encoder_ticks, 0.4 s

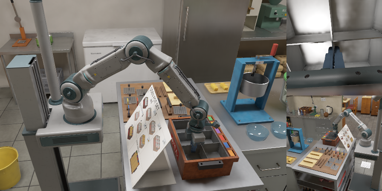R joints 22 49 -3 88 4 43 -27, 586 -242 73, 0 0 -100, -1 -100 0, 2. Torso joints 605. Base. Camera 228 -1004 859, 13 84 -52, 99 -15 1
2303,2605,2009,3049,2094,2537,1743,2,605,0,0,2048

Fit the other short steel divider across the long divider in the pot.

2303,2610,2009,3047,2094,2534,1743,42,605,0,0,2048
